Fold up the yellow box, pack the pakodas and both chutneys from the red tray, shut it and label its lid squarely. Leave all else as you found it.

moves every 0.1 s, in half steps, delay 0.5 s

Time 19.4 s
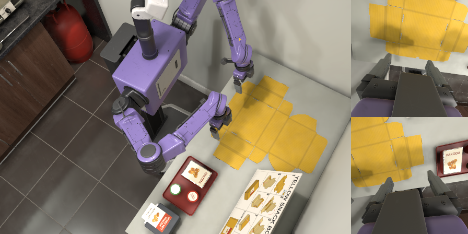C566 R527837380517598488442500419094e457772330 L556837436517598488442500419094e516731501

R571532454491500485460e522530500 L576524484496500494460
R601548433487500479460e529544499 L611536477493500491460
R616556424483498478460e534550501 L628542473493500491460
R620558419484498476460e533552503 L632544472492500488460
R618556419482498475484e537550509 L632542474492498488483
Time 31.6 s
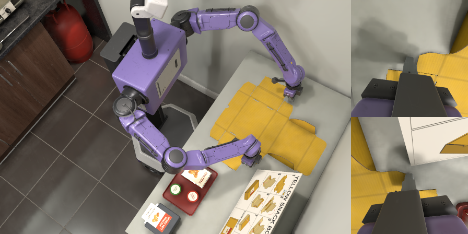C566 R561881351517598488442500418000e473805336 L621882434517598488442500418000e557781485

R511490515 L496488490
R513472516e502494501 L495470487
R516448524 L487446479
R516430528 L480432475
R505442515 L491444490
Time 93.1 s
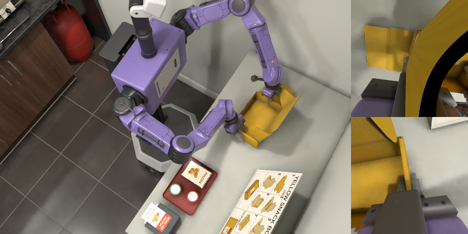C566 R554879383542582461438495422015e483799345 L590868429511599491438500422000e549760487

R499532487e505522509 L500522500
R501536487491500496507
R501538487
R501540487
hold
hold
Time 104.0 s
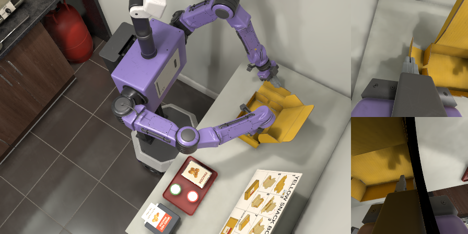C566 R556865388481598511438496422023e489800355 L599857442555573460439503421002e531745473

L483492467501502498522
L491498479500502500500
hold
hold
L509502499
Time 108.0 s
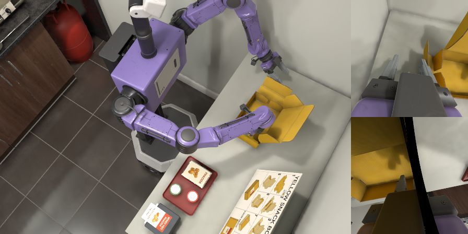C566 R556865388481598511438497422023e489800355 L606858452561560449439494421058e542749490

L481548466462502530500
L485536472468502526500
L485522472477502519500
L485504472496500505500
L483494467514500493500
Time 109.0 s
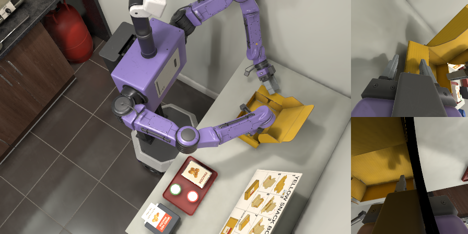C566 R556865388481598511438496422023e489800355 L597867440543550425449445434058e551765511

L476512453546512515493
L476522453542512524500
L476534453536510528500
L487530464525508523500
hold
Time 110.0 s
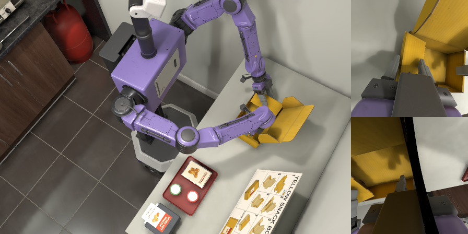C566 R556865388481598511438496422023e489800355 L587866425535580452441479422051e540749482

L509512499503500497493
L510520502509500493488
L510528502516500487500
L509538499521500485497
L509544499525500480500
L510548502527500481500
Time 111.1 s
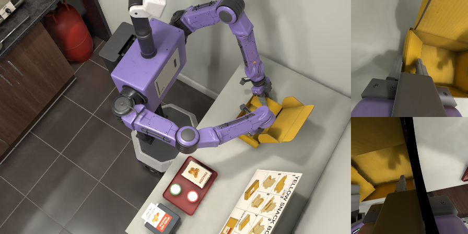C566 R556865388481598511438496422023e489800355 L587871426540584463439494421038e533751463

L507496499499500502490
L510496502492500508500
L510500502489500511490
L515504506490500509500
L515506506
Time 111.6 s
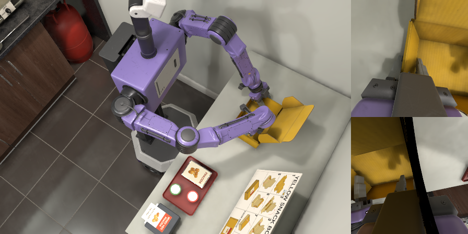C566 R556865388481598511438496422023e489800355 L588878427548583472439508421038e527757451

hold
hold
hold
L509502504500500500478
hold
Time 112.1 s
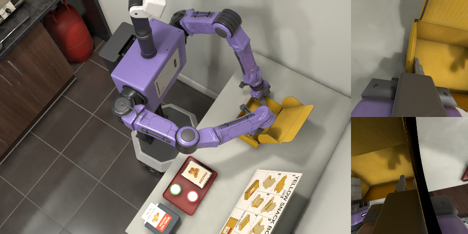C566 R556865388481598511437496422023e489800355 L589877427543584467439500421022e534755460

hold
hold
L508502501
hold
hold
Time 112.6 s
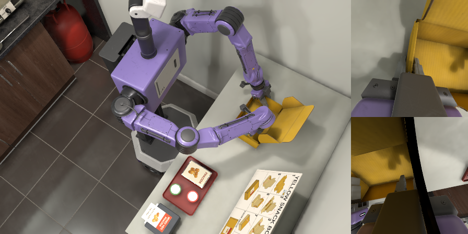C566 R556865388481598511437497422023e489800355 L589877428543584466439499421021e535755461

L508502501500500500500
hold
hold
hold
hold
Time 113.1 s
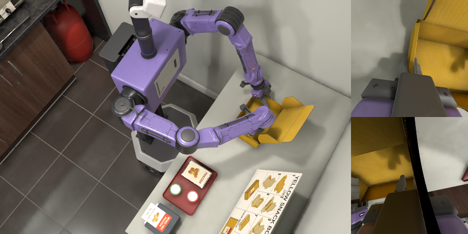C566 R556865388481598511437496422023e489800355 L589877428543584466439500421013e535755461

hold
hold
hold
hold
L507504499500500496506
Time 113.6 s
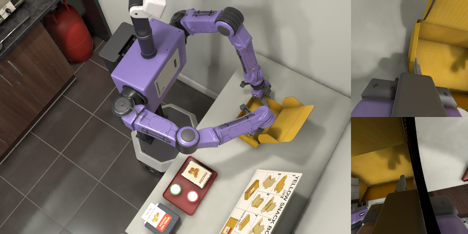C566 R556865388481598511437496422023e489800355 L589877428543584467439500421013e535755460

L510508496501500492500
L510512496501500487500
L510516496501500487500
L510522496
L510528497501500492506
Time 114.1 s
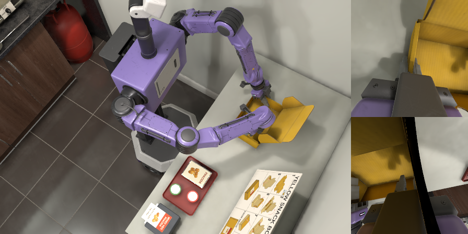C566 R556865388481598511437496422023e489800355 L589877428543584467439500421012e535755460

L510532497
L510536497
L508538497e501528477
L508540497502500496506e506528481
hold
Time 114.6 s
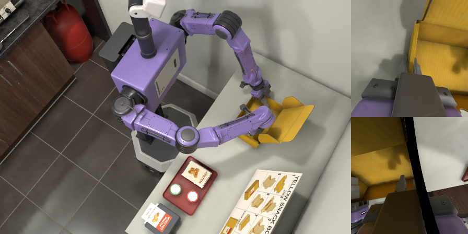C566 R556865388481598511438497422023e489800355 L590878428547582467439503421013e533756456

L508536497502502496506
hold
L508534497500500496500
hold
hold
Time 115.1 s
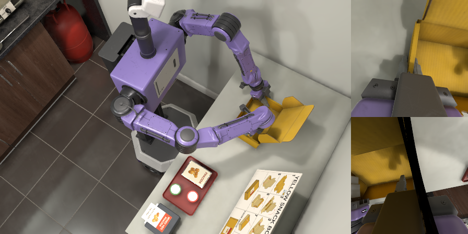C566 R556865388482598511438497422023e489800355 L590878428548581467439504421015e533758456

hold
R502526496497498492500e486510477 L508526497502500501513
R503522493487496479500e480498464 L505518498501500507515
R503516493478496469500e473488454 L505506498499500508500
R500510494473496465500e470480453 L507488494493500506500
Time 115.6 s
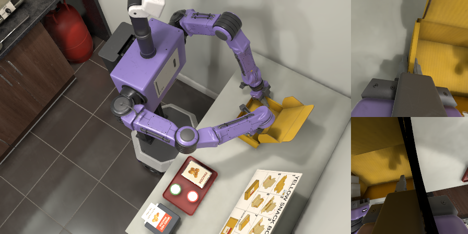C566 R556865388482598511438497422023e489800355 L590879428547582468439504421014e533758456

R493496501478498469500e474476459 L504458495e505488526
R478478506484498476500 L501430498e479444545
R454456496491498485500 L492404503e463428552
R430438480494498493500 L488396508499500502500e463426565
R411448455496498500500 L487404510500500511500
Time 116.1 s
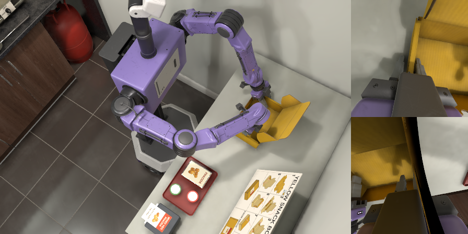C566 R556865388494600500439497421023e486798350 L589879429543585469439502421029e535756460

R398472432495498507540 L495420513501502520540
R393494417495498511540e414482426 L511446522501502529540
R391504412495498511540e405492426 L525468534502504533540
R389508411495498513532e401500431 L536490545503504536540
R387508412495498513500e398496438 L536510549503504536540
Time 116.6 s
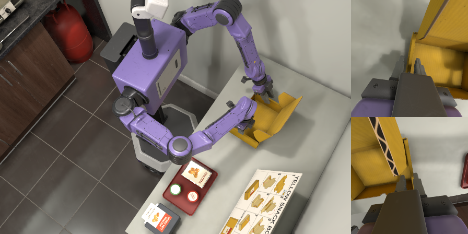C566 R548857385505600492439497420023e479791341 L589863429542585467439499421029e530744470

R385508412495498513500e397500447 L528532542503504536540
R386508410495498513500e389504450 L520548530502504533516
R386510410495498513500 L513552516501502524500
R388516409495498513500 L505546509
R395532409495498511500 L502536505
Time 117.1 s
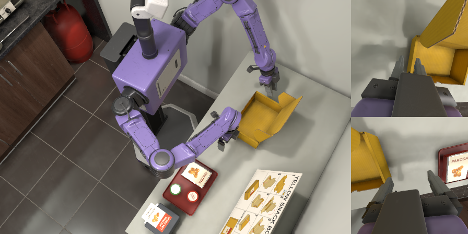C566 R530857371500599490441492420094e465789329 L592856434525591467439489422046e537744492

R405548411e395530481 L499526502501500503500
R424556421498498506500e410536487 L500518500
R443552438
R467536460
hold
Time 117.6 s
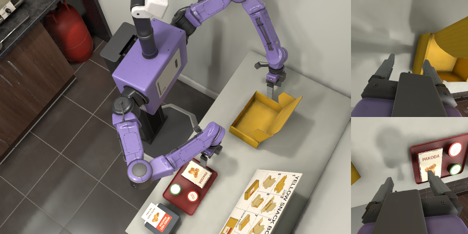C566 R509859354493599487443485419094e444789320 L595864439508594468440479423077e547756503

R495508491
R499504497
hold
hold
hold
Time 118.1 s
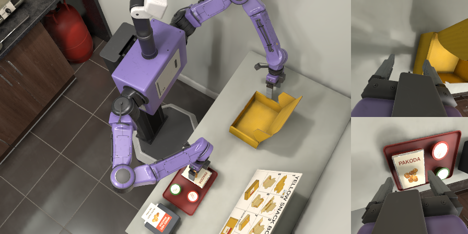C566 R496867342490598485444482419094e427794317 L595866439507594468440479423077e549759503

hold
hold
R500500500
R496498500
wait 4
R502524496503502499500
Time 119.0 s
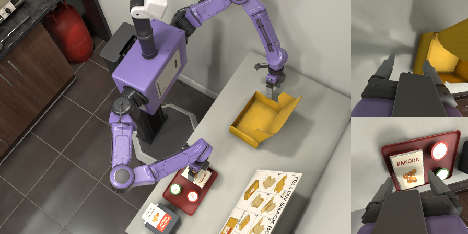C566 R496868341490598485444482419094e426795317 L595866439507594468440478423077e549759503

R503542493503502497500
R502548490
R499538491
R497522492
R497514492503500499500
R497512492508500497500
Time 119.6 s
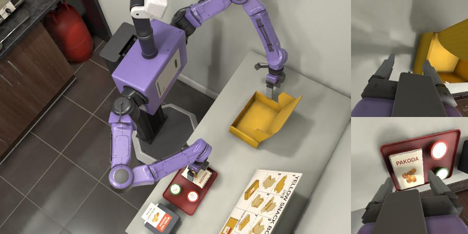C566 R495869341490598486444483419094e426795317 L595866439507594468440478423078e549759503

R498516495515500491500
R501520498519500486500
R504522502522500483500
R504516502
hold
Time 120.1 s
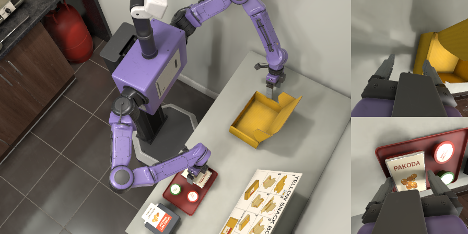C566 R495875339491599488443485419094e424797317 L595866439507594468440478423078e549759503

hold
R502502501503500499500
hold
hold
hold
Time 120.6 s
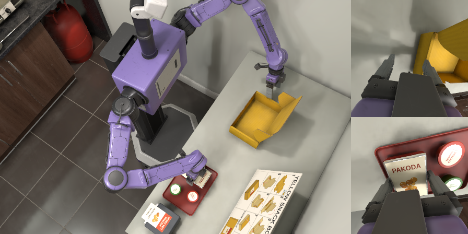C566 R495878339499600499443499418094e418799317 L595866439507594468440478423077e549759503

R500500500500500500497
hold
hold
R500502500500500500497
hold
hold
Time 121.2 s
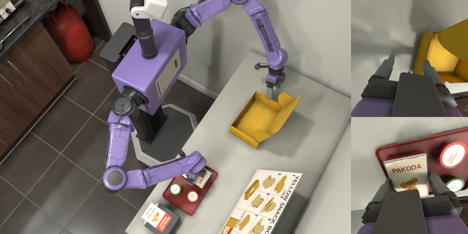C566 R495878339500600500443500418094e418799317 L595866439507594468440478423077e549759503

R500502500500500500497
hold
hold
R500488500
R502470501
R506430502
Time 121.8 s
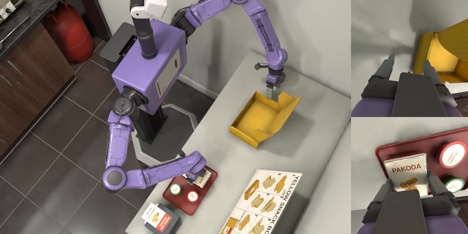C566 R495878340500600500443500418088e418799317 L595866439507594468440478423078e549759503

R513396510e496476500
R536386532e527470498
R561400556e566468497
R586432581e608472499 Le497494490
R602460594498502499500e633472507
R609480603e643480516
R612490607497504497500e646484528
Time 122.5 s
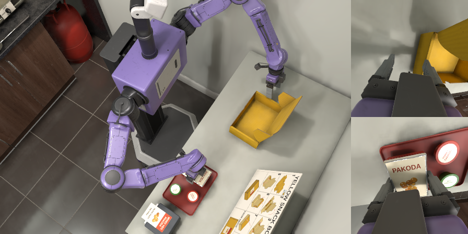C566 R495871340500600500443500418088e416797318 L595866439507594468440478423077e549759503

R613492609
R613494609500502496500
R613494609500502496500e635490562
R613494609498502495500e628492572
R612496611e625498584
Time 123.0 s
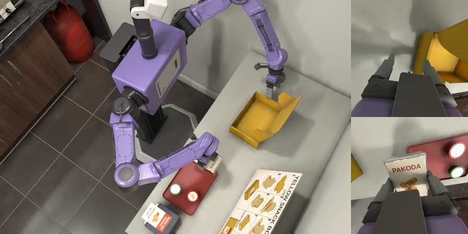C566 R510857354500600499442499418088e435792318 L595866439507594468440478423078e549759503

R612496611498502495500e619496594
R611498613e610502601
R609500614500502496500e600508608
R610504612500502496500e594514619
R611506608498504495500e589522632
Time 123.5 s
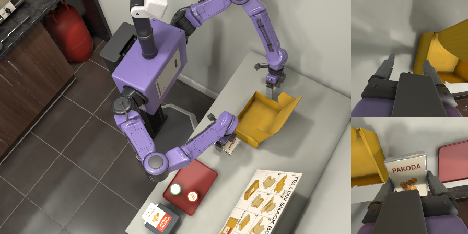C566 R531856374502600498441499419088e462789328 L595866439507594468440478423078e549759502

R619514599
R622520587
R613524568
R593528547
R560548527
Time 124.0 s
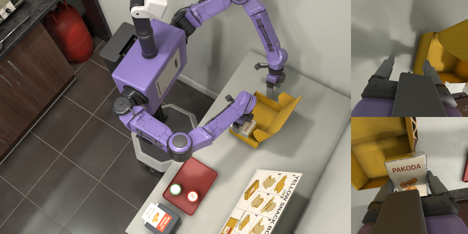C566 R554856397503600496440499420088e487790352 L595866439507594468440478423077e549759503

R533574509
R513598501e502558533
R506606496
R503586497
R501558498
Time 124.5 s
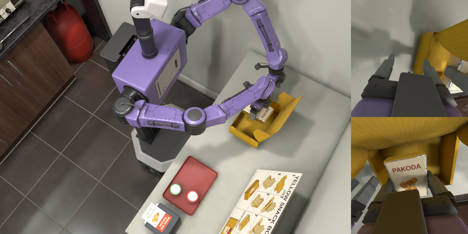C566 R575859412504600496439499421088e497797380 L595866439507594468440478423078e549759503

R501530498
R501514498501500498506
hold
hold
hold
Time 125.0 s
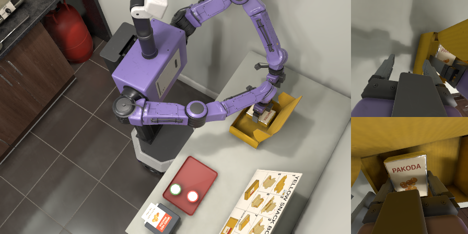C566 R577875413505600496439499421088e497805386 L595866439507594468440478423078e549759503

hold
hold
hold
hold
R497466501
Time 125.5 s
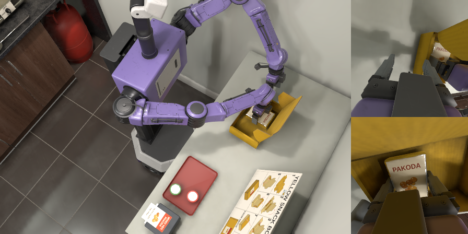C566 R577879413506600496438500421093e497807386 L595866439507594468440478423078e549759503

R494434504
R491402505
R488394504500500500497e499442461
R466400482e491440427
R442414457499500502497e477444393
R419442423498500499500e457450357
R404470402497500497497e440460346
